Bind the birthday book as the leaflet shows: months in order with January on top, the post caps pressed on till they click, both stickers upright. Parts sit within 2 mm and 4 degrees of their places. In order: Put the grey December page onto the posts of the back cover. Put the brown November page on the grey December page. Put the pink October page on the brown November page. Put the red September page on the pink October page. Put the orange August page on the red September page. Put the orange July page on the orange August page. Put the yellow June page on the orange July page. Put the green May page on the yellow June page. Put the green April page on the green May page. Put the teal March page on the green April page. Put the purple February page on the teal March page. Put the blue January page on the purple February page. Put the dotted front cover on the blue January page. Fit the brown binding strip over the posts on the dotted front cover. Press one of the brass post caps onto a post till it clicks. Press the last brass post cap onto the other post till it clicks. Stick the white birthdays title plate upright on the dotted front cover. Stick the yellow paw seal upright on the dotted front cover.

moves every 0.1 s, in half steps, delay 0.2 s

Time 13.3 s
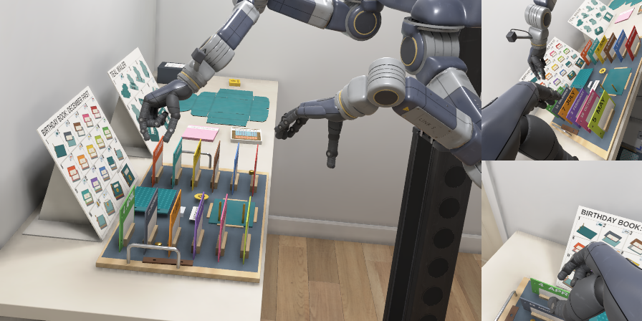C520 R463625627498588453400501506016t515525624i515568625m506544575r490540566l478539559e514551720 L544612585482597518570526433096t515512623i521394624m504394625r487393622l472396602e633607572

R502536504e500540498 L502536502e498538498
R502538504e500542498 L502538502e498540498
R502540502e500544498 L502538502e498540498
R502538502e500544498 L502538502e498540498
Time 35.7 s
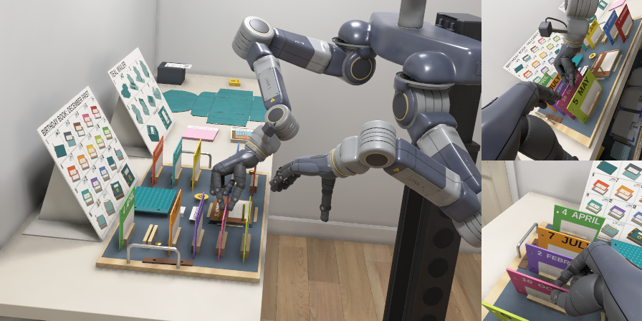C520 R505662624497588453400501507000t515536625i517553626m506544574r490540566l478539560e516580713 L544639585482597518570526433096t515512623i521394624m504394625r487393622l472396602e633636571

R502476502t501515494i502484493m501500497r500500498l501500498e504480502
R500456504500500498500t503524490i505475488r500500497e505466512
R495442512501500486500t503526488i505474486m500500497l501501497e502462534
R491438523500500474500i505475487m500500497r500500497e499466556
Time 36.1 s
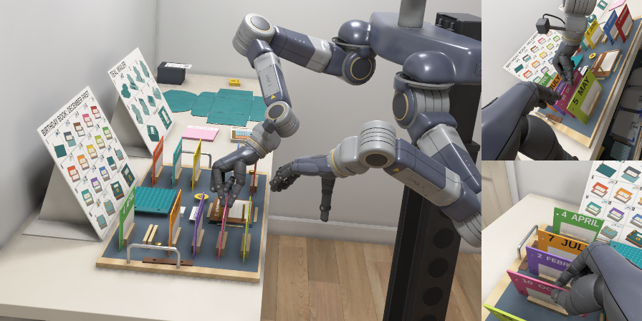C520 R505658624497588453400501507000t515538624i517551625m506544573r490540565l479539559e516578713 L544639585482597518570526433096t515512623i521394624m504394625r487393622l472396602e633636572

R486440535498500466500m500500497r500500497l501500497e498472568
R483446543498502462500m500500497l500500498
R481450549500502462500t505524489m500500497r500500497l500500498
R483458551500502464500m500500497l500500498
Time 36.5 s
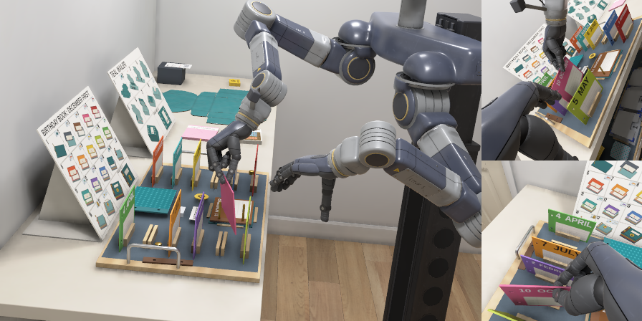C520 R503645630515587453403521507000t513540623i517551625m506544569r490540561l479540556e516570724 L544639585482597518570526433096t515512623i521394624m504394625r487393622l472396602e633636572

R487470551500504464500m500500497r500501497l500501498
R487478553502504462500e497520548
R489486553502504462500t506524489m500500497r500501498l500501498e498522540
R493496552502506464500e496530534
